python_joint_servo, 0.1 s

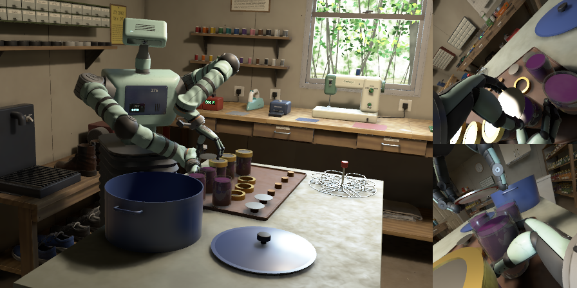R joints 80 1 -100 73 40 -113 -127, 540 116 44, 80 50 -34, 53 -85 0, 81, tips 13 -9 104, 20 89 104, 5 89 105. L joints 119 36 -113 95 -124 97 -74, 533 112 147, 0 0 -100, -58 -82 0, 61, tips 13 0 104, 20 -74 105, 5 -74 105. Torso joints 239. Base. Camera 2020 -573 571, -88 42 -23, 42 91 5
right.servo_j([1.394, 0.022, -1.738, 1.280, 0.704, -1.981, -2.218])
right.gripper.move(0.081)
right.move_thumb(0.013, -0.009, 0.104)
right.move_index(0.020, 0.089, 0.104)
right.move_middle(0.005, 0.089, 0.105)
left.servo_j([2.073, 0.624, -1.978, 1.663, -2.168, 1.701, -1.299])
left.gripper.move(0.061)
left.move_thumb(0.013, 0.000, 0.104)
left.move_index(0.020, -0.074, 0.105)
left.move_middle(0.005, -0.074, 0.105)
torso.move(0.239)
base.move(0.000, 0.000, 0.000)

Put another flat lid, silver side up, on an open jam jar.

right.servo_j([1.394, 0.022, -1.738, 1.279, 0.704, -1.979, -2.218])
right.move_thumb(0.013, -0.010, 0.104)
right.move_index(0.020, 0.089, 0.105)
left.servo_j([2.054, 0.616, -1.982, 1.660, -2.178, 1.690, -1.281])
left.gripper.move(0.059)
left.move_thumb(0.013, -0.002, 0.104)
left.move_index(0.019, -0.073, 0.105)
